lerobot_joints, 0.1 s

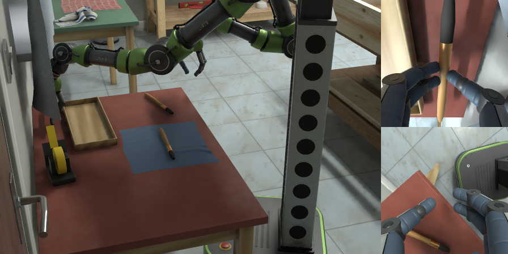R joints -11 -29 145 -13 -77 -161, 324 -199 850, 0 0 -100, -99 16 0, 24, tips 0 -21 145, 12 20 147, -12 20 147. L joints -7 42 51 -19 -54 -142, 782 147 811, 8 -9 -99, 92 38 4, 8, tips 0 12 145, 12 -14 146, -12 -12 147. Torso joints 565. Base. Camera 27 1803 1650, 13 -88 -46, -99 -14 -1
{"right_j1.pos": -11.1, "right_j2.pos": -29.4, "right_j3.pos": 144.7, "right_j4.pos": -13.3, "right_j5.pos": -77.2, "right_j6.pos": -161.3, "right_grip.pos": 19, "right_thumb_x.pos": 0.0, "right_thumb_y.pos": -21.0, "right_thumb_z.pos": 145.0, "right_index_x.pos": 11.5, "right_index_y.pos": 20.1, "right_index_z.pos": 146.8, "right_middle_x.pos": -11.5, "right_middle_y.pos": 20.1, "right_middle_z.pos": 146.8, "left_j1.pos": -7.4, "left_j2.pos": 41.6, "left_j3.pos": 51.3, "left_j4.pos": -18.5, "left_j5.pos": -53.6, "left_j6.pos": -142.4, "left_grip.pos": 6, "left_thumb_x.pos": 0.0, "left_thumb_y.pos": 11.5, "left_thumb_z.pos": 145.0, "left_index_x.pos": 11.5, "left_index_y.pos": -14.4, "left_index_z.pos": 146.3, "left_middle_x.pos": -11.5, "left_middle_y.pos": -12.3, "left_middle_z.pos": 146.6, "t1.pos": 565.3, "forward.pos": 0.0, "left.pos": 0.0, "turn_left.pos": 0.0}

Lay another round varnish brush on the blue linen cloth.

{"right_j1.pos": -11.1, "right_j2.pos": -29.3, "right_j3.pos": 144.6, "right_j4.pos": -13.3, "right_j5.pos": -77.2, "right_j6.pos": -161.3, "right_grip.pos": 19, "right_thumb_x.pos": 0.0, "right_thumb_y.pos": -21.1, "right_thumb_z.pos": 144.9, "right_index_x.pos": 11.5, "right_index_y.pos": 19.6, "right_index_z.pos": 147.0, "right_middle_x.pos": -11.5, "right_middle_y.pos": 19.6, "right_middle_z.pos": 147.0, "left_j1.pos": -9.8, "left_j2.pos": 31.7, "left_j3.pos": 70.9, "left_j4.pos": -19.4, "left_j5.pos": -62.4, "left_j6.pos": -143.1, "left_grip.pos": 0, "left_thumb_x.pos": 0.0, "left_thumb_y.pos": -0.2, "left_thumb_z.pos": 140.0, "left_index_x.pos": 11.5, "left_index_y.pos": -5.1, "left_index_z.pos": 142.6, "left_middle_x.pos": -11.5, "left_middle_y.pos": -2.2, "left_middle_z.pos": 143.0, "t1.pos": 565.3, "forward.pos": -0.1, "left.pos": 0.0, "turn_left.pos": 0.0}
